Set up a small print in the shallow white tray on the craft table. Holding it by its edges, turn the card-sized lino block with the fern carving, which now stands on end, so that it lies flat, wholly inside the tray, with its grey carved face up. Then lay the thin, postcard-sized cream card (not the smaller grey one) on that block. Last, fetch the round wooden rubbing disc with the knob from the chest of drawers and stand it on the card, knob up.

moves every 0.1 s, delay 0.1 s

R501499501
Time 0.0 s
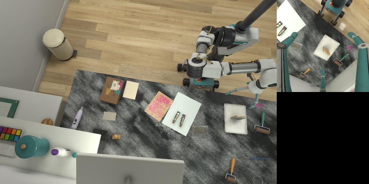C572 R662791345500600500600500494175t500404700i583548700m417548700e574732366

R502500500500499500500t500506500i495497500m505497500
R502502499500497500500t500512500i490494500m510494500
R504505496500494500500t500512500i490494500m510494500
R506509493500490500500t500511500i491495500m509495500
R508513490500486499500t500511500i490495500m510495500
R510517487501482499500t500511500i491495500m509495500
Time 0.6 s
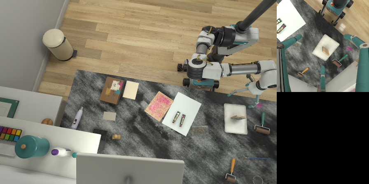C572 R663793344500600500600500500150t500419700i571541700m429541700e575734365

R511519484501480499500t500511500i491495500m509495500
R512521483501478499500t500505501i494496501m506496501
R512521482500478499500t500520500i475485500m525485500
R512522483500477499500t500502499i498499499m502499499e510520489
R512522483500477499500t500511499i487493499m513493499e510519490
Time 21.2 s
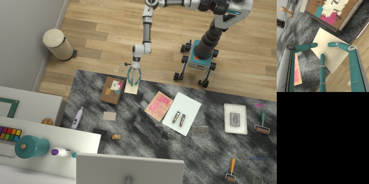C572 R481863388485570430514571569040t500473700i523512700m477512699e518780521

R504501514i502505500
R503501509m499506501
R503501505i502505501
hold
R502501502501500500500m498506501
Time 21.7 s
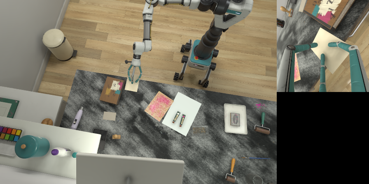C572 R481863393485570430515571568041t500473700i524513699m477513699e518779526

hold
hold
Ri501505501
R501498501500500500500t500497500i504507501m495508501
R501497501
R501495502i505506501m494507501
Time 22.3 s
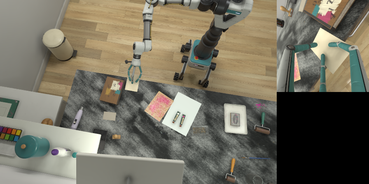C572 R481863393485570430514571569044t500472700i524515700m476515699e518779526

R501491502
R502489506
R503487513499499501500i500499500m499500500
R505490525497498501500i498496499m502496499
R506493537495498501500m503495499
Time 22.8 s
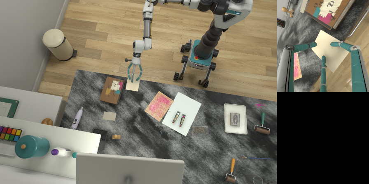C572 R482859396485570430514571569053t500470700i528519700m471520700e518778529

R508498544494498501500
R508502545495498501500i499499500
R508506538
R507508528498499500500
R506507517
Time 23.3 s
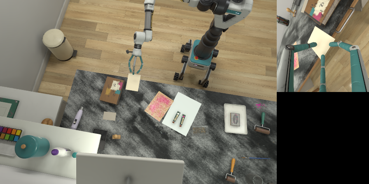C572 R483859411486565425511576564048t500470700i526515700m474516699e522774546

hold
hold
hold
hold
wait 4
R503503500500499500500
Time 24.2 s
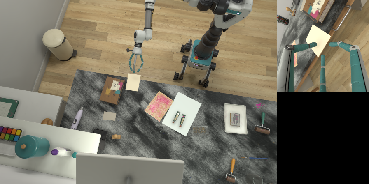C572 R484861416487565425511576564047t500470700i526515700m474515699e523774549

R504508501
R504514501500498501500
R504517499
R503515494
R501511488499499500500
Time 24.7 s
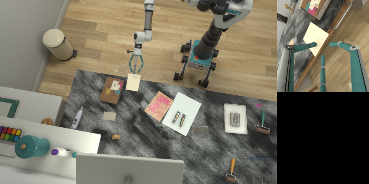C572 R485866415488565425510576564047t500470700i526515700m474515699e522775547

R500505484
R499501483
R500498485
R501497489
R501498494
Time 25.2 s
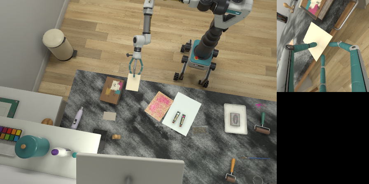C572 R484868409489564424509577563047t500470700i526515700m474515699e521777541

hold
hold
hold
Rt500514500i489493500m511493500
Rt500513501i488493502m512493502
Rt500514500i488493501m512493501
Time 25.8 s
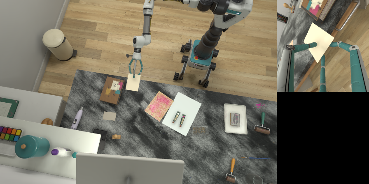C572 R484868407489564424509577563040t500474700i523514700m476514699e520777539

Rt500514498i488493499m512493499
hold
Rt500507499
hold
hold
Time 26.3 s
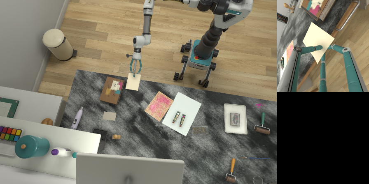C572 R484868407489564424509577563005t500492699i508505700m492505700e520777539

hold
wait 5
R503497501
R503493500
R502487500499500500500
R502479498498500501500
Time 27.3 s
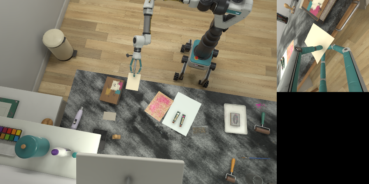C572 R484867408489564424509577563005t500493699i508505700m492506700e520777540

R502470496497500501500
R503461493495500501500
R505457489494500501500
R509456486494500501500
R518460483495500501500
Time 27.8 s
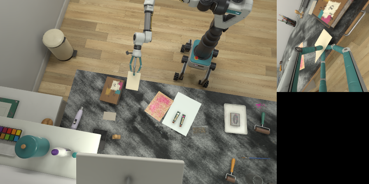C572 R484852404488559420509581558004t500494699i507505700m492505700e521775543

R528467481496500501500
R540476478
R550485476498500500500
R557491475
R561494475
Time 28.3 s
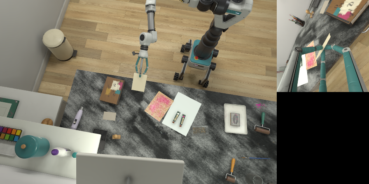C572 R499841395487555418508583555004t500494699i507505700m492505700e521775543

R562495475499499500500
R562495475
R562495475
R562495475e493502464
R562495475e494499460
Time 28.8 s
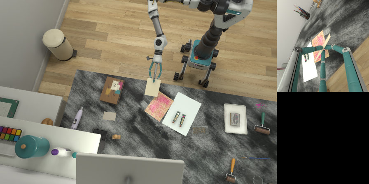C572 R526839384488555417508584554004t500494699i507505700m492505700e519777533

R561494475
R561495476500499500500
R562496476
R562495475
R562495475e505500443
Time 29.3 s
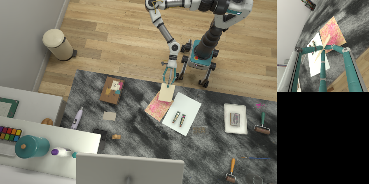C572 R553838374488555417507584554004t500494699i507505700m492505700e517777513

R562495475
R562495475
R562495475
R562496476
R562495476e524500440
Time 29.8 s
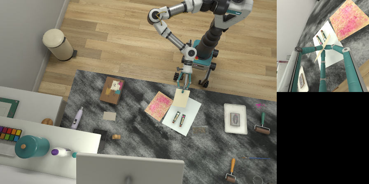C572 R580836362489555417507584554004t500494699i507505700m492505700e522778486

R562496476e528499441
R562495475e532499442
R562495475500499500500e536501445
R561495475e539501448
R561495476e542502451
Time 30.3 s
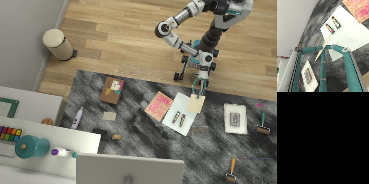C572 R607835352489555417507584554004t500494699i507505700m492505700e536778459

R562495476e545501453
R562495476
R562495475
R562495476
R562495476
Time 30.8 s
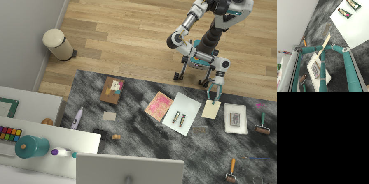C572 R634833341489555417507584555004t500494699i507505700m492505700e557778438

R561495476
R560496476
R558496477e554500478
R552496480499499500500e548499483
R543496484
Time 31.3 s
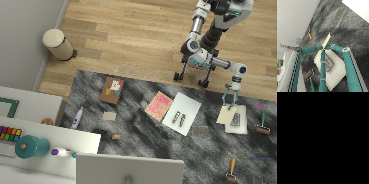C572 R660832330489555417507583555004t500494699i507505700m492505700e582779425

R531497489
R520498493
R511498497
hold
hold
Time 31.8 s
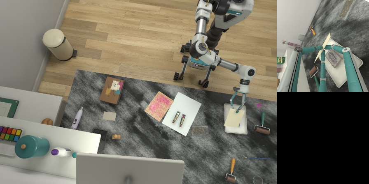C572 R671831326490555417507584554004t500494699i507505700m492505700e595779422

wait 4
R500499500
hold
hold
hold
R504501500
R509504498
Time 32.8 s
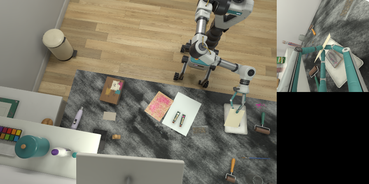C572 R671831326490554417507584554004t500494699i507505700m492505700e595779422

R517509495
R523514492
R528519492
R528523494
R523526500
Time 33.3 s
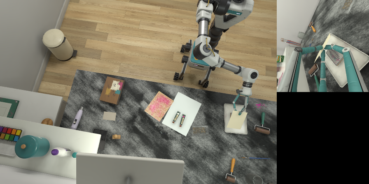C572 R679837323490555417507584554004t500494699i507505700m492505700e603782421

R517527506500499500500
R510528512501499500500
R506527515
R504528516504500500500
R503526515506500499500
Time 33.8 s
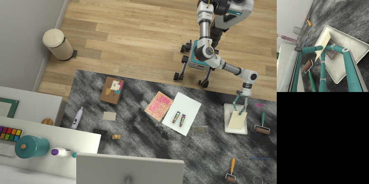C572 R685849327491555417506583555004t500494699i507505700m492505700e609790421

R502524513508500499500
R502521511507500499500
R501517508506500499500
R501513505504500500500
R501508503
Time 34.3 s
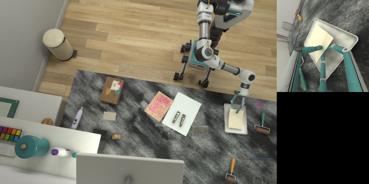C572 R685860332491563423507577563004t500493699i507505700m492506700e609794422

R501505502501500500500e502500500
hold
R501500501
hold
R501499501
hold
Rt500496500i502500499m499499499
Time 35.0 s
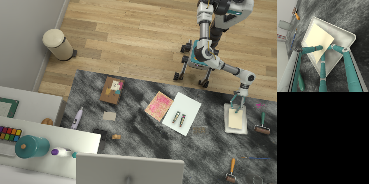C572 R685862332491565424507576564004t500493699i507505700m492506700e610795422

Rt500489500i507503499m494502499
Rt500487500i510504499m491504499
Rt500493500i506503500m494504500
Rt500499500m498501500
Rt500502500i499500500
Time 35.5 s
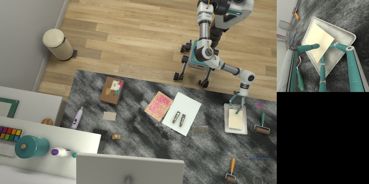C572 R685862332491565424507576564024t500481699i516509699m484509699e609795422

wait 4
R501499503t500494500i505503500m495503500
R501498505t500488500i510506500m490506500
R502497509t500488500i510506500m490506500
R502495512
R503491514t500498500
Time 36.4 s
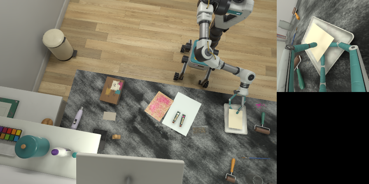C572 R685862334491565424507576564046t500470699i525515699m475514699e609795422

R503485515
R503477514
R501470511
R496465508500502500500
R489464506500503499500
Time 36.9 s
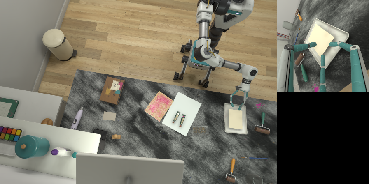C572 R686853340491564424507576564048t500469699i526515699m474515699e607791421

R476471506500506497500
R462479507500510494500
R450488508500513493500
R443493509500515492500e456501510
R439496510500515491500
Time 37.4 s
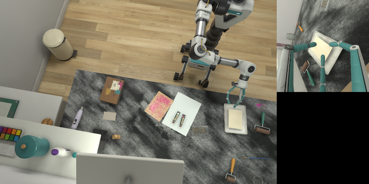C572 R671843342486565426521575562048t500469699i526515699m474515699e596787422

R438497510501515491500
R438498510501516491500
R439498510501516492500
R439497509500516492500
R438497509500516492500
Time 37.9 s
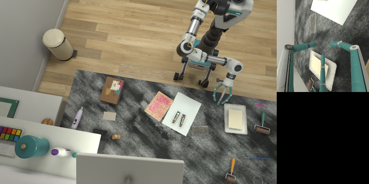C572 R643843346479569430545570555048t500469699i526515699m474515699e575789429

R438497509500516491500
R438498510500516491500e460501527
R438497510500516491500
R438497510501515492500
R438497509501515492500
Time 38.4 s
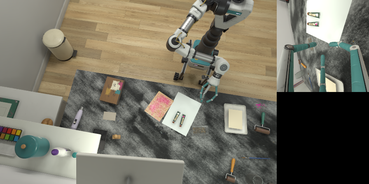C572 R617842350473572436564563544048t500469699i526515699m474515699e556790440

R438497509501515492500
R438497509500516491500
R438497509500516491500
R438497510500516491500e473496533
R438497510500516492500e475494532
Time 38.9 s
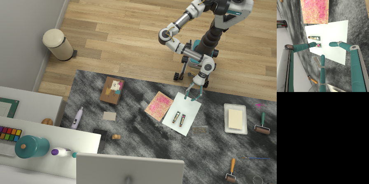C572 R586842354469577444582551525048t500469699i526515699m474515699e542791454

R438496509500516492500
R438497509500515491500
R437497509500515491500
R437497510500515491500
R437496510500516492500
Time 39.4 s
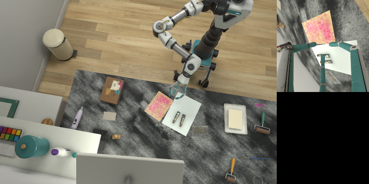C572 R557841358468582452592539505048t500469699i526515699m474515699e532788468

R438496509501516492500
R441496509501515492500e490493519
R447496508500513492500e492493516
R460497506500510494500e494494513
R472498505500507496500
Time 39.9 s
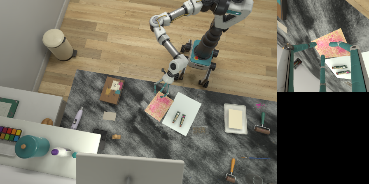C572 R531841361469586460595527484048t500469699i526515699m474515699e526786477

R487498503
R495498501
hold
hold
hold
hold
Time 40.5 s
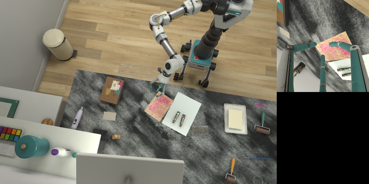C572 R526841362469587462595524480048t500469699i526515699m474515699e525785479

hold
R502498501
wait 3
R501498501
B502497500
B504493500
B508487500
B511481500
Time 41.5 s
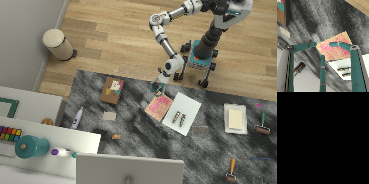C572 R525840362469587461595525480048t500469699i526515699m474515699e524785478

B514476500
B517471500
B520467500
B523463501
B525459501
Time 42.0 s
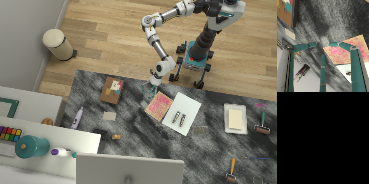C572 R509841357469587462595525480048t500469699i526515699m474515699e508785475

B527455500
B529451500
B531448501
B533445501
B535443500
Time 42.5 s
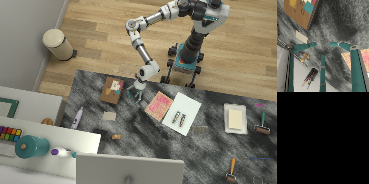C572 R481841349469587461595525480048t500469699i526515699m474515699e480785466

B536441500
B536440500
B537439501
B537439501
B537439500
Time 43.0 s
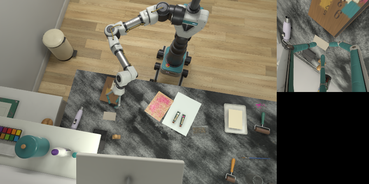C572 R444841338469587461595525480048t500469699i526515699m474515699e443785455

B537439500
B537439501
B535441501
B534443500
R502497501 B533445500
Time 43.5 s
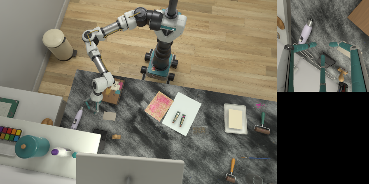C572 R406841326470587461595525481048t500469699i526515699m474515699e405785443

B532448500
B530451501
B527454501
B525458500
B523462500
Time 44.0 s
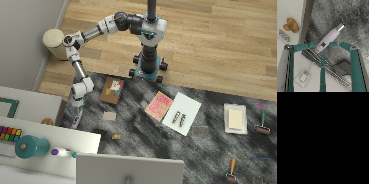C572 R375841317470587461595525481048t500469699i526515699m474515699e374785433

B520466500
B517471500
B515476500
B512481500
B508487500
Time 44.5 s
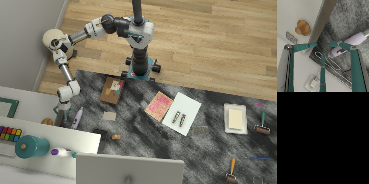C572 R355841311470587461595524481048t500469699i526515699m474515699e354785427

B505492500
hold
hold
hold
hold
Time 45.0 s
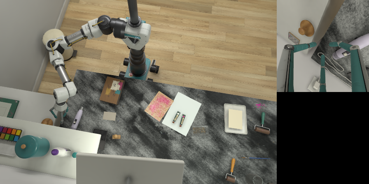C572 R351841309470587461595525481048t500469699i526515699m474515699e349785426

hold
hold
hold
hold
hold
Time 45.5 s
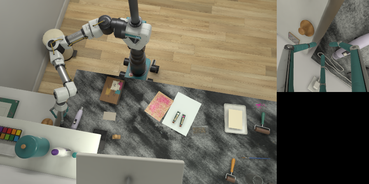C572 R351841309470587461595525481048t500469699i526515699m474515699e349785426

R497500502
R492501503501500500500
R482504505501500499500
R473506507502501498500
R464509510503501497500
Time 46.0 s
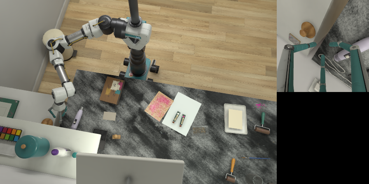C572 R347842310470588462595524481048t500469699i526515699m474515699e349785427

R458510511503501497500
R459511512503501498500
R463509510502501498500
R473506508502500499500
R483503505501500499500
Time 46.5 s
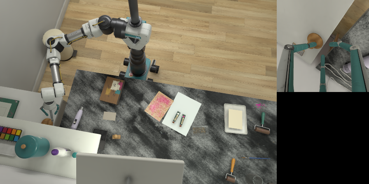C572 R329847315473590467596521480048t500469699i526515699m474515699e347785431

R492500503
hold
R500498501
hold
hold
R500501499501500500500
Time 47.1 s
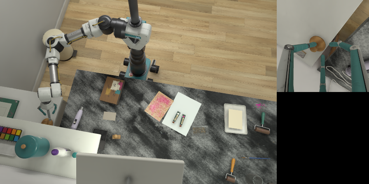C572 R326848315474591467596521481048t500469699i526515699m474515699e347785432

R498505497
R495511493503500498500
R493516490503500497500
R490518487504501497500
R489518486504501498500
